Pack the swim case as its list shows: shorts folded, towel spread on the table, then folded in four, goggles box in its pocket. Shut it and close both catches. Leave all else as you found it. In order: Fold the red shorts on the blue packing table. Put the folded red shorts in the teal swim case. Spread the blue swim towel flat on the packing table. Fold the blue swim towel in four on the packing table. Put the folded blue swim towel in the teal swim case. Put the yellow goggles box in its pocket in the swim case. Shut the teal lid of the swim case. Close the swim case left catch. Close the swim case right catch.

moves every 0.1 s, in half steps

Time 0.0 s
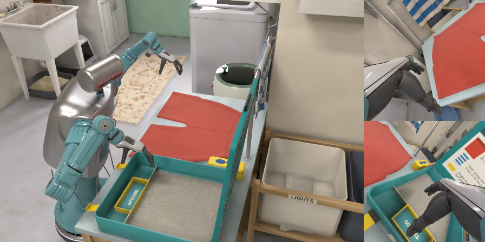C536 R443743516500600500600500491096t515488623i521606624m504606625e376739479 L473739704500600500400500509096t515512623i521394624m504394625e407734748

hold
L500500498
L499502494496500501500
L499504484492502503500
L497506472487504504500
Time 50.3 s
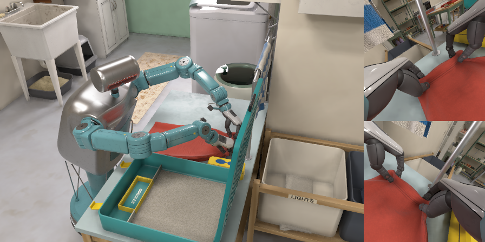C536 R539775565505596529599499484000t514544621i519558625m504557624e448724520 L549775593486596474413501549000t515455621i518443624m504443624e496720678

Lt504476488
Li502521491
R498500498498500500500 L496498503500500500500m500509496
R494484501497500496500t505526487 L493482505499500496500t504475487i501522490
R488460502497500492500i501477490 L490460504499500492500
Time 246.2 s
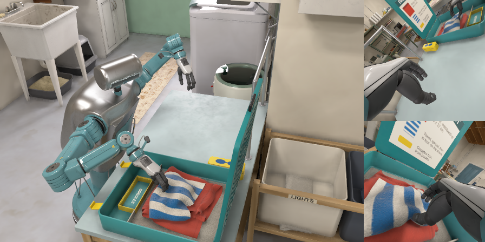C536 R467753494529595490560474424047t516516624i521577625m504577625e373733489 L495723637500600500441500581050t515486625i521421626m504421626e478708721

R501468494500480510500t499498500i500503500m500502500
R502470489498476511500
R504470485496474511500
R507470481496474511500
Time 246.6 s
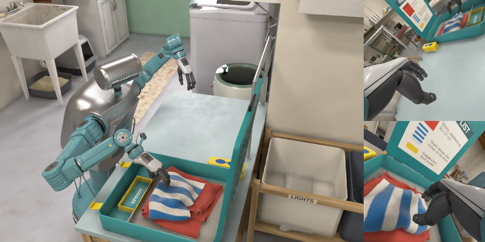C536 R468747492522597493574478437050t515514624i521579625m504579625e373732489 L495723637500600500442500581050t515486625i521421626m504421626e478709721

R506470477498474511500
R508470474498476511500
R508472474497478509500
R505482485497484505500
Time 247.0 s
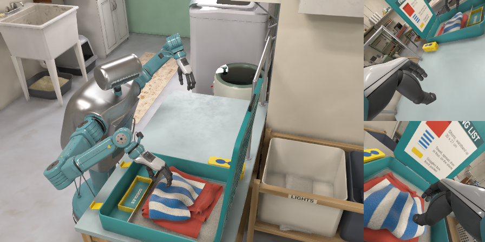C536 R469741487517598494585483451050t515514624i521579625m504579625e375730489 L495723637500600500441500581050t515486625i521421626m504421626e478709721

R503494493498494502500
hold
hold
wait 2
R500502502
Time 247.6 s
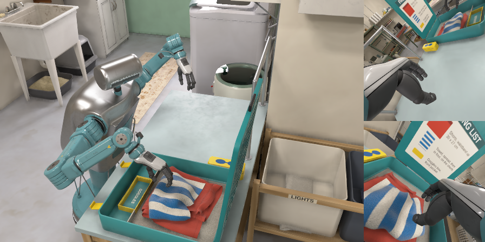C536 R469741486516598494586483452050t515514624i521579625m504579625e376730488 L495723637500600500441500581050t515486625i521421626m504421626e478709721

R501500504 B500498500
R501500508 B500497500
R503500508 B500495500
R504500511 B500494500
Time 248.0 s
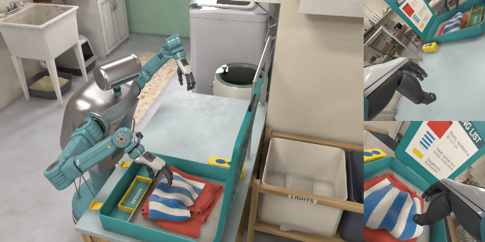C536 R469741486516598494586483452050t515514624i521579625m504579625e376730487 L494723636500600500442500581050t515486625i521421626m504421626e478709720

R504500511 B500494500
R504500513 B500493500
R507500517e505492503 B499492500
R507500519e506488501 B499490500
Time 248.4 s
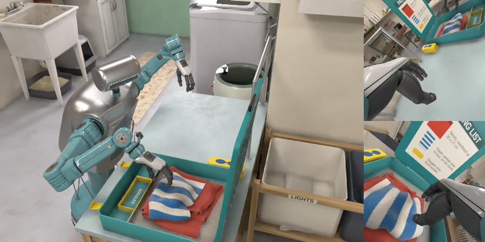C536 R469741486516599494586483452050t515514624i521579625m504579625e376729484 L493723633500600500441500581050t515486625i521421626m504421626e476709717

R505500519 B500489500
R508502521 B500489500
R510502523 B500489500
R508498525 B500488500
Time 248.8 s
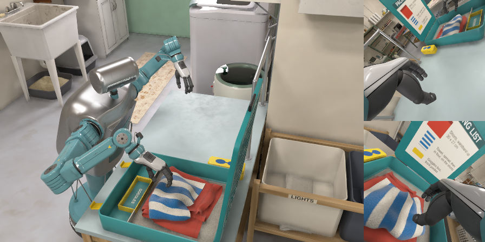C536 R469741486516599494586483452050t515514624i521579625m504579625e376727480 L492723628500600500441500581050t515486625i521421626m504421626e475708713

R508498525 B500487500
R511500527 B500486500
R511500529 B500485501
R509500529 B500484501
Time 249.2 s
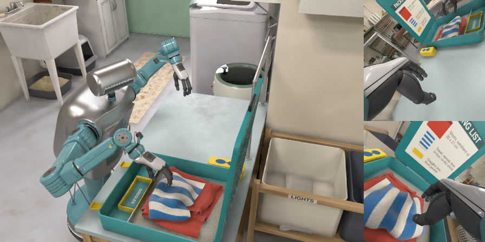C536 R469741486516598494586483452050t515514624i521579625m504579625e378725474 L489723623500600500441500581050t515486625i521421626m504421626e472708707

R509500531 B500484500
R511500531 B500484500
R512500532 B500484500
R512500532 B500484500
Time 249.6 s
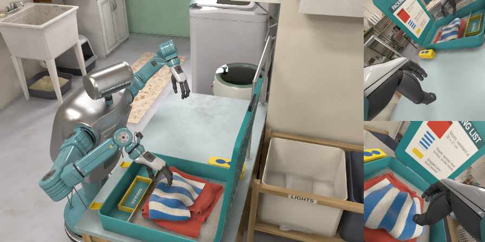C536 R469741486516598494586483452050t515514624i521579625m504579625e379723468 L487723616500600500441500581050t515486625i521421626m504421626e470708700

R512500532e517480505 B500484500
R512500532e517480505 B500483500
R512500532e525488506 B500483500
R511502531e527492505 B499483500
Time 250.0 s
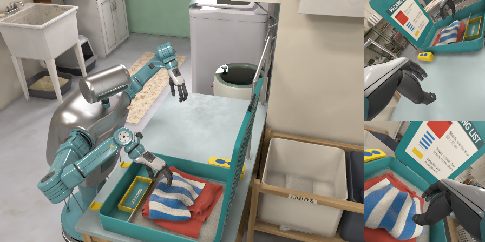C536 R469741486516598494586483452050t515514624i521579625m504579625e382720462 L484723609500600500441500581050t515486625i521421626m504421626e468708693

R512500532e528488507 B499484500
R510498533e526486508 B500484500
R512500532e523488506 B500484500
R513502530e524486508 B500484500
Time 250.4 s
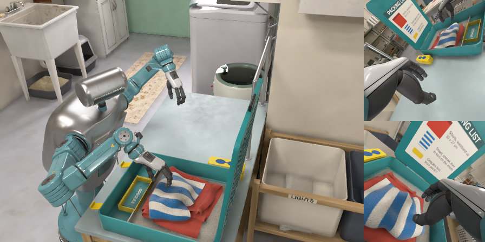C536 R469741486516599494586483452050t515514624i521579625m504579625e384718456 L482723602500600500441500581050t515486625i521421626m504421626e465708686

R509500531 B500485500
R509498529 B500485501
R511500527 B500485501
R510500525 B500486500
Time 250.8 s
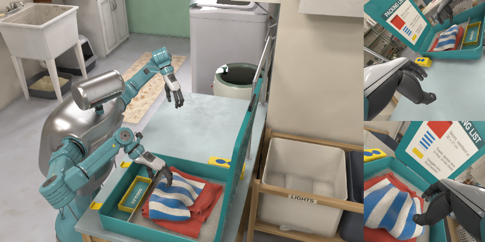C536 R469741486516599494586483452050t515514624i521579625m504579625e387715452 L480723596500600500441500581050t515486625i521421626m504421626e463708680

R508500525 B500487500
R508500525 B500488500
R508500523 B500489500
R508500521 B500489500
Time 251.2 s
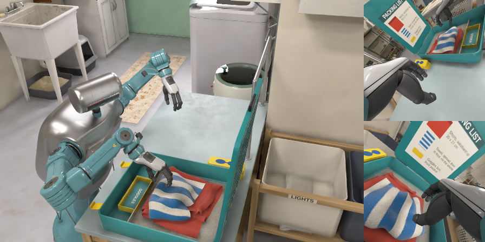C536 R469741486516598494586483452050t515514624i521579625m504579625e390713448 L478723591500600500441500581050t515486625i521421626m504421626e461708675

R507500519 B500490500
R505500517 B500491500
R505500517 B500492500
R505500515 B500493500
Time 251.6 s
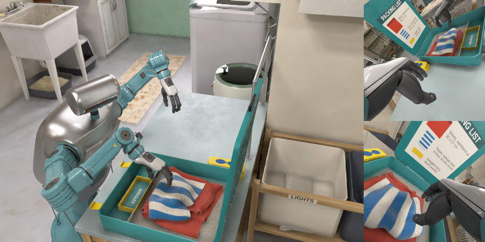C536 R469741486516599494586483452050t515514624i521579625m504579625e392712446 L477723587500600500441500581050t515486625i521421626m504421626e459708671

R504500511 B500494500
R504500510 B500495500
R503500508 B500496500
R503500506 B500497500
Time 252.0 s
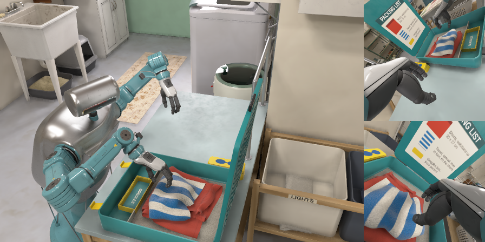C536 R469741486516599494586483452050t515514624i521579625m504579625e393711445 L476723584500600500441500581050t515486625i521421626m504421626e459708669

hold
hold
hold
R500500498500494500500t500495500i500505500m500506500
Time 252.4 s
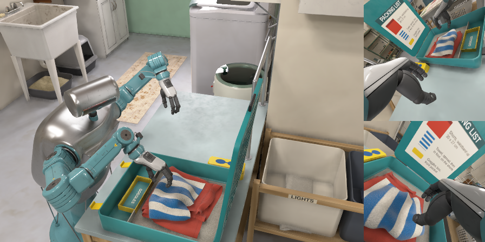C536 R469741486516599494586483452050t515514624i521579625m504579625e393711445 L476723584500600500441500581050t515486625i521421626m504421626e458708669

R499502494500486500500t500490500i500510500m500510500
R499502492500482500500
R501502492500480500500
R500502490500476500500m500502500
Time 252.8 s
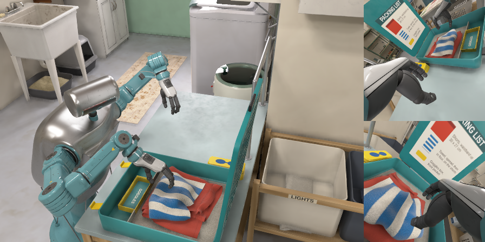C536 R469741485517599496591483463069t515505624i521589625m504588625e390714442 L476723584500600500441500581050t515486625i521421626m504421626e459708669

R500504488500474498500
R498504488500472498500
R498504490500470500500
R500504488500470500500
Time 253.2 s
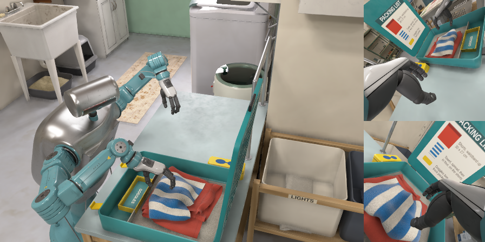C536 R469742482518598499597482482070t515504624i521589625m504589625e384719439 L476723584500600500441500581050t515486625i521421626m504421626e459708669

R500504486500468500500
R500504486500466500500
R500504486500464500500
R500504486498464500500
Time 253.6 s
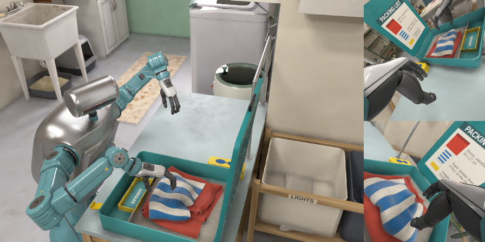C536 R469743480517598503598482506070t515504624i521589625m504589625e379723437 L476723584500600500441500581050t515486625i521421626m504421626e458708669

R500506486498464500500e485510495
R500506486500464500500e487508496
R501504484500462500500
R499504484500462500500
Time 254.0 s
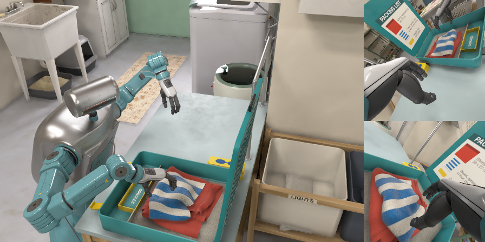C536 R468744477516598508593483532070t515504624i521589625m504589625e377725436 L476723584500600500441500581050t515486625i521421626m504421626e459708669

R500506486500462498500
R500506486498464498500
R502504486498464500500
R502504486500464500500
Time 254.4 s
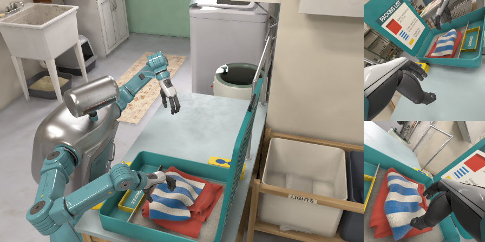C536 R468745474514598511581482556070t515504624i521589625m504589625e379728436 L476723584500600500441500581050t515486625i521421626m504421626e459708669

R500504486500464500500
R500504486500464498500
R500504488498466498500
R500506488498468500500
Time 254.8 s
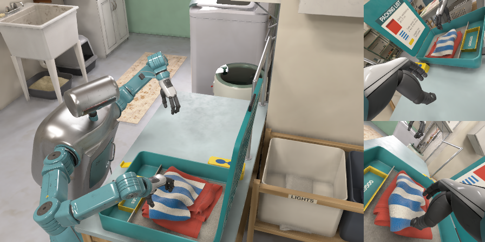C536 R468746471512598514564482575070t515504624i521589625m504589625e384729437 L476723584500600500441500581050t515486625i521421626m504421626e459708669

R500504488498470500500e526494508
R502504489500472500500
R500502490500474500500
R500502490498476500500
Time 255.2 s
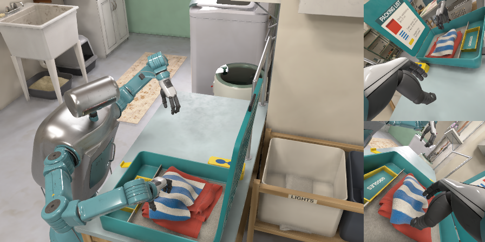C536 R468746469508598516547482587070t515504624i521589625m504589625e390729439 L476723584500600500441500581050t515486625i521421626m504421626e459709669

R501502492498478500500
R501504494500480500500
R499504494500484500500
R499502496
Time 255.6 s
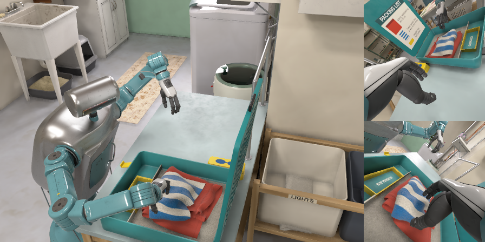C536 R468747467506598517533482593070t515504624i521589625m504589625e395729441 L476723584500600500441500581050t515486625i521421626m504421626e459709669

hold
hold
R503506504t500499500i500502500m500502500
R505514507500498500500t500496500i500504500m500504500
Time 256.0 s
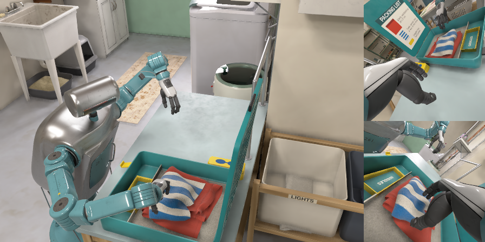C536 R468748467506598517532482593071t515504624i521590625m504590625e395729441 L476723584500600500441500581050t515486625i521421626m504421626e459709669

R506522509m500504500
R506524511502500500500
R506528511
R506532511502500500500
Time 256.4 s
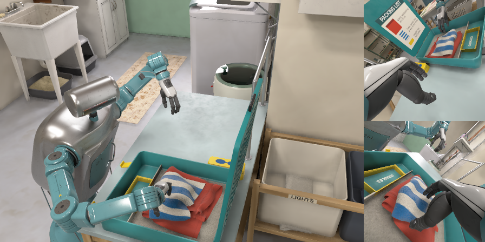C536 R470753470506598518532481593077t515501624i521593625m504593625e396731441 L476723584500600500441500581050t515486625i521421626m504421626e459709669

R505534507502500500500
R503534506502500500500
R503532504502500500500
R500532502e491508497
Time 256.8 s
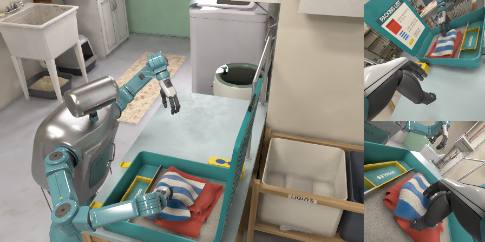C536 R470760471506598519532480593077t515501624i521593625m504593625e395735440 L476723584500600500441500581050t515486625i521421626m504421626e459709669

R500532500
R500528500
R500524500
R500520500
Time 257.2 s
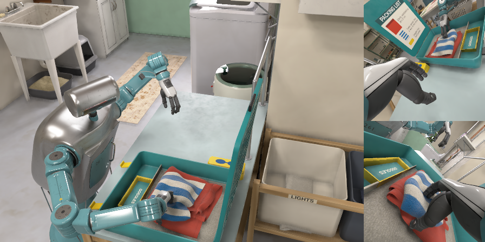C536 R470766471506598519532480593078t515501624i521593625m504593625e394737440 L476723584500600500441500581050t515486625i521421626m504421626e459708669

R500512500i500501500
hold
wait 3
R500502502t500502500i500498500
R501504504502500498500t500508501i500495501m500498500
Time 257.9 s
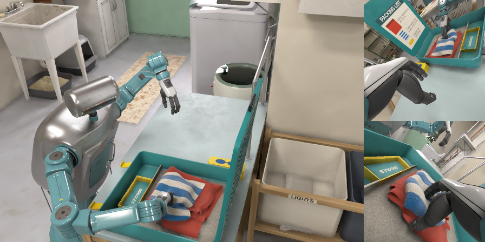C536 R470767471506598519532480593077t515501624i521593625m504593625e394737440 L476723584500600500441500581050t515486625i521421626m504421626e459708669

R501504504t500504500i500497500
R501504504502500500500t500506500i500494500m500495500
R501504506502500500500t500504500m500495500
R503504506t500505500i500494500m500495500
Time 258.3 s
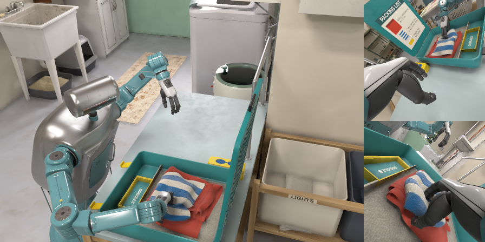C536 R471767472507597521532477592066t515508624i521588625m504588625e394738440 L476723584500600500441500581050t515486625i521421626m504421626e459708669

R501504504502500500500t500505500i501494500m500495500
R501504504t500504500i501494500m500495500
R501502504t500504500i501494500m500495500
R501502504500500500500t500504500i500494500m500495500
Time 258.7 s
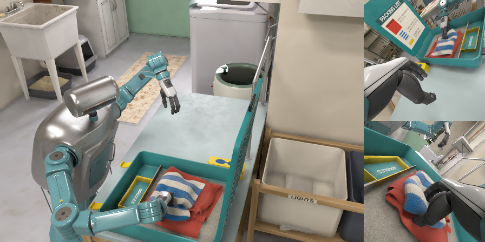C536 R471768473508597522532476592056t515512624i521583625m504582625e394739440 L476723584500600500441500581050t515486625i521421626m504421626e459708669

R501502504t500504500i500494500m500495500
R503504504502500500500t500504500m500495500
R503504506t500504500i500495500m500495500
Rt500506500i500493500m500495500
